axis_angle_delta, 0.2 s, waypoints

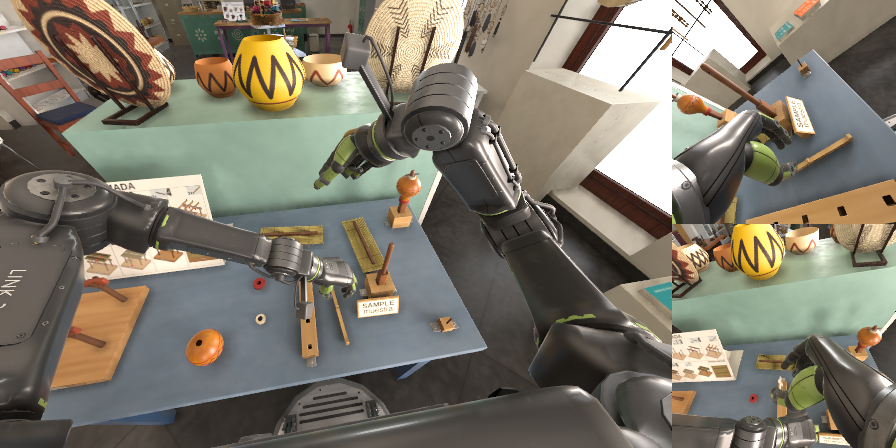R 444 -36 1172, 4 69 -73, 95 -25 -19, 19, tips 15 23 124, 15 71 125, 6 43 74, -10 40 66, -22 39 60. L 357 -52 862, 1 0 -100, -13 99 0, 25, tips 15 -27 125, 23 -67 125, 7 -67 125, -10 -40 66, -22 -39 60. Base. Head -8 48. Camera 102 -13 1419, 66 -9 -74, -14 -99 0

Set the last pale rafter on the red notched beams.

right position: 0.0 0.0 0.0; rotation: -0.95 -0.21 0.24 0.1; thumb: 0.0 0.0 0.0; index: 0.0 0.0 0.0; middle: 0.0 0.0 0.0; ring: 0.0 0.0 0.0; little: 0.0 0.0 0.0
left position: 0.0 -0.5 -0.8; rotation: -0.65 0.19 -0.74 0.7; gripper: 2.6; thumb: 0.0 0.0 0.0; index: 0.0 0.0 0.0; middle: 0.0 -0.1 -0.1; ring: 0.0 0.0 -0.1; little: 0.0 0.0 0.0
base: 0.0 0.0 0.0
